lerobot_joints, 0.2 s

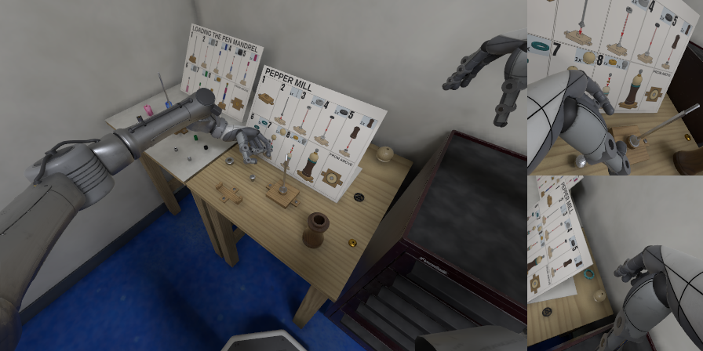R joints 12 83 23 135 82 -94 45, 478 -440 383, 0 0 -100, 100 0 0, 104, tips 9 -10 133, 25 112 135, 7 113 135, -11 113 131. L joints 64 26 -58 64 121 -63 9, 636 -61 106, -74 -46 -49, -62 75 23, 27, tips 15 -20 122, 17 -81 124, 7 -47 80, -11 -44 71. Torso joints 729. Base. Camera 133 -11 624, 64 -7 -76, -11 -99 0
{"right_j1.pos": 12.3, "right_j2.pos": 83.2, "right_j3.pos": 22.8, "right_j4.pos": 134.7, "right_j5.pos": 82.3, "right_j6.pos": -93.7, "right_j7.pos": 44.8, "right_grip.pos": 100, "right_thumb_x.pos": 8.8, "right_thumb_y.pos": -10.0, "right_thumb_z.pos": 133.1, "right_index_x.pos": 24.9, "right_index_y.pos": 112.2, "right_index_z.pos": 134.9, "right_middle_x.pos": 6.5, "right_middle_y.pos": 112.7, "right_middle_z.pos": 135.3, "right_ring_x.pos": -11.4, "right_ring_y.pos": 113.1, "right_ring_z.pos": 131.3, "left_j1.pos": 64.0, "left_j2.pos": 26.0, "left_j3.pos": -57.9, "left_j4.pos": 64.3, "left_j5.pos": 120.7, "left_j6.pos": -63.2, "left_j7.pos": 8.7, "left_grip.pos": 26, "left_thumb_x.pos": 14.7, "left_thumb_y.pos": -20.4, "left_thumb_z.pos": 122.2, "left_index_x.pos": 16.6, "left_index_y.pos": -80.6, "left_index_z.pos": 123.9, "left_middle_x.pos": 6.9, "left_middle_y.pos": -46.7, "left_middle_z.pos": 80.1, "left_ring_x.pos": -11.0, "left_ring_y.pos": -43.7, "left_ring_z.pos": 70.9, "t1.pos": 729.4, "forward.pos": 0.0, "left.pos": 0.0, "turn_left.pos": 0.0}

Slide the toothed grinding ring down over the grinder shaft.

{"right_j1.pos": 12.3, "right_j2.pos": 83.2, "right_j3.pos": 22.8, "right_j4.pos": 134.7, "right_j5.pos": 82.3, "right_j6.pos": -93.7, "right_j7.pos": 44.8, "right_grip.pos": 100, "right_thumb_x.pos": 8.8, "right_thumb_y.pos": -9.9, "right_thumb_z.pos": 133.1, "right_index_x.pos": 24.9, "right_index_y.pos": 112.2, "right_index_z.pos": 134.9, "right_middle_x.pos": 6.5, "right_middle_y.pos": 112.7, "right_middle_z.pos": 135.4, "right_ring_x.pos": -11.4, "right_ring_y.pos": 113.0, "right_ring_z.pos": 131.4, "left_j1.pos": 64.8, "left_j2.pos": 26.7, "left_j3.pos": -58.0, "left_j4.pos": 61.8, "left_j5.pos": 116.3, "left_j6.pos": -63.6, "left_j7.pos": 1.7, "left_grip.pos": 27, "left_thumb_x.pos": 14.3, "left_thumb_y.pos": -19.7, "left_thumb_z.pos": 122.0, "left_index_x.pos": 16.7, "left_index_y.pos": -80.1, "left_index_z.pos": 123.8, "left_middle_x.pos": 6.9, "left_middle_y.pos": -46.7, "left_middle_z.pos": 79.8, "left_ring_x.pos": -11.0, "left_ring_y.pos": -43.7, "left_ring_z.pos": 70.7, "t1.pos": 729.4, "forward.pos": -0.1, "left.pos": -0.1, "turn_left.pos": 0.0}
